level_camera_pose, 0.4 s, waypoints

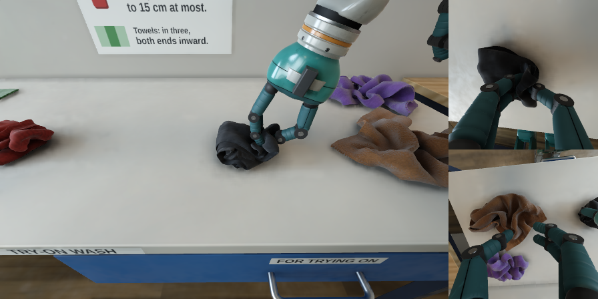R 302 47 241, 0 100 0, -100 0 3, 32, tips 0 -25 145, 12 24 147, -12 24 146. L 73 187 256, -27 96 9, 91 28 -29, 0, tips 0 10 145, 12 -3 147, -12 -4 146. Base. Head 0 40. Camera 1048, 0 64 77, 100 0 0
R576512310500600500400500503032t500500500i500500500m500500500 L518547314473596509591528471000t500500500i500500500m500500500 B500500500 E500500

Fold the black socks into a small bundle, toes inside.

L517546314473596509591528471015t500512501i500483500m500483500
